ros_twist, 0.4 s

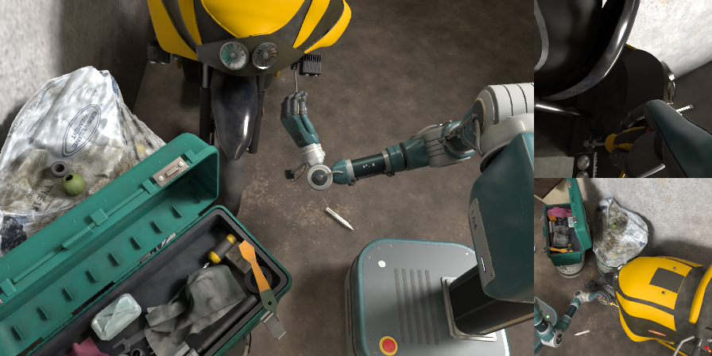R 397 -462 531, -10 -99 7, 74 -3 67, 18, tips 16 29 124, 21 64 125, 5 58 124, -12 58 122, -28 60 110. Camera 434 270 1361, 3 -50 -86, -100 -7 0

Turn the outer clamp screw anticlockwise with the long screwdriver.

twist: {linear: {x: 0.002, y: -0.008, z: -0.005}, angular: {x: 0.00, y: 0.00, z: 0.00}}
gripper: {position: 0.003}
thumb: {thumb_x: 0.000, thumb_y: 0.000, thumb_z: 0.000}
index: {index_x: 0.000, index_y: 0.000, index_z: 0.000}
middle: {middle_x: 0.000, middle_y: 0.000, middle_z: 0.000}
ring: {ring_x: 0.000, ring_y: 0.000, ring_z: 0.000}
little: {little_x: 0.000, little_y: 0.000, little_z: 0.000}
